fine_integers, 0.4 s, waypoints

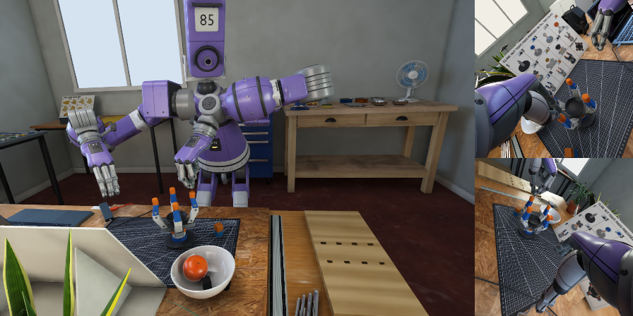R 416 -258 171, 0 -1 -100, 70 71 0, 96, tips 15 -12 123, 21 106 124, 4 106 125, -13 107 122. L 446 9 192, 0 0 -100, -88 48 0, 0, tips 15 -43 123, 23 -50 125, 6 -50 125, -10 -43 56. Base. Camera 1081 223 479, -94 -11 -32, -11 99 -4
41639,-25764,17099,11925,29048,-91,9600,1506,-1212,12304,2107,10573,12421,398,10640,12529,-1252,10679,12159,44625,869,19223,-15988,27038,-63,0,1486,-4283,12340,2318,-4979,12500,649,-4980,12502,-994,-4273,5622,0,0,0

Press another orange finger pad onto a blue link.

41641,-25816,17086,11927,29049,-103,9600,1492,-1200,12307,2112,10562,12425,393,10631,12533,-1256,10666,12164,44734,1253,19023,-15987,27031,-27,0,1585,-4584,12340,2318,-4780,12500,614,-4858,12477,-995,-4236,5811,-7,-4,0
